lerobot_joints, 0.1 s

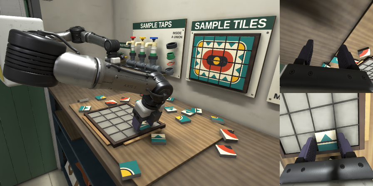R joints 85 113 -103 102 113 -74 -99, 228 -612 45, 7 40 -91, 99 -17 0, 54. L joints 99 -3 -102 85 101 -79 86, 461 -133 124, 0 0 -100, 0 -100 0, 60. Torso joints 243. Base. Camera -188 -984 352, 69 65 -32, 69 -72 2
{"right_j1.pos": 85.4, "right_j2.pos": 113.5, "right_j3.pos": -103.4, "right_j4.pos": 102.2, "right_j5.pos": 113.0, "right_j6.pos": -74.5, "right_j7.pos": -98.7, "right_grip.pos": 57, "left_j1.pos": 99.4, "left_j2.pos": -2.9, "left_j3.pos": -101.8, "left_j4.pos": 85.2, "left_j5.pos": 100.6, "left_j6.pos": -78.7, "left_j7.pos": 86.1, "left_grip.pos": 64, "t1.pos": 242.8, "forward.pos": 0.0, "left.pos": 0.0, "turn_left.pos": 0.0}

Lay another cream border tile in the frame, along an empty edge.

{"right_j1.pos": 85.4, "right_j2.pos": 113.5, "right_j3.pos": -103.1, "right_j4.pos": 102.2, "right_j5.pos": 113.0, "right_j6.pos": -74.8, "right_j7.pos": -98.6, "right_grip.pos": 66, "left_j1.pos": 99.4, "left_j2.pos": -2.9, "left_j3.pos": -101.8, "left_j4.pos": 85.2, "left_j5.pos": 100.6, "left_j6.pos": -78.7, "left_j7.pos": 86.1, "left_grip.pos": 64, "t1.pos": 242.8, "forward.pos": -0.1, "left.pos": 0.0, "turn_left.pos": 0.0}
